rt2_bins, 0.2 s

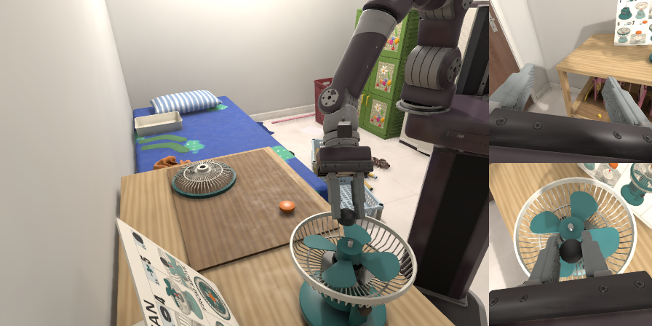R 515 -275 210, 63 31 -71, 46 -89 1, 32. L 318 222 181, 97 -21 -7, -22 -93 -30, 94. Base. Camera 983 -206 564, -75 -46 -48, -50 87 -5

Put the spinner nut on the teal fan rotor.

0 134 131 128 128 128 128 195 128 128 128 128 128 128 0 128 128 128
